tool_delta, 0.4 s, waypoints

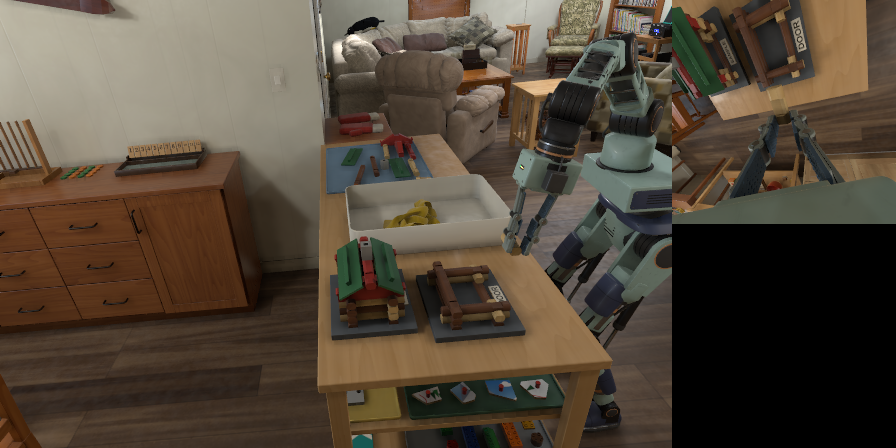R 324 494 750, -26 96 -8, 96 26 -2, 23. Base. Camera 764, -4 49 87, 100 9 0

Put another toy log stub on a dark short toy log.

R500500501500500500477 B501478500
